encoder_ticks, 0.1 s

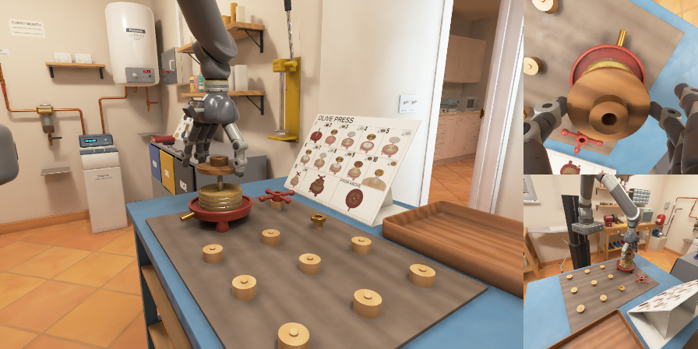R joints 38 38 39 108 -45 53 -84, 580 -50 162, 1 3 -100, 3 100 3, 107, tips 0 -69 176, 30 94 176, 0 61 179, -30 95 177. Torso joints 875. Base. Camera 21 -589 324, 79 57 -24, 58 -81 -1
2477,2478,2497,3277,1541,2646,1090,107,0,-69,176,30,94,176,0,61,179,-30,95,177,875,0,0,2048

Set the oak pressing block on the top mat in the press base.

2457,2513,2469,3285,1524,2592,1129,92,0,-56,177,30,94,176,0,43,178,-30,94,177,875,0,0,2048
